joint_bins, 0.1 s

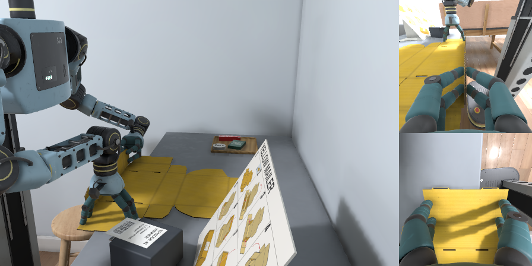R joints 22 44 -66 124 37 -90 -107, 285 -129 15, 0 0 -100, -100 7 0, 112, tips 18 -66 131, 19 66 131, -19 66 131, -19 -66 131. L joints -29 36 13 85 111 -99 -32, 231 278 42, -5 -96 -26, -100 6 -4, 0, tips 18 5 130, 19 -7 130, -19 -8 131, -19 5 129. Torso joints 743. Base. Camera 563 -949 501, -4 96 -28, 100 5 0

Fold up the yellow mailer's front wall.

128 128 128 128 128 128 128 255 128 128 128 128 128 128 128 128 128 128 128 128 127 130 128 131 128 132 148 0 128 128 128 128 128 128 128 128 128 128 128 128 128 128 128 128
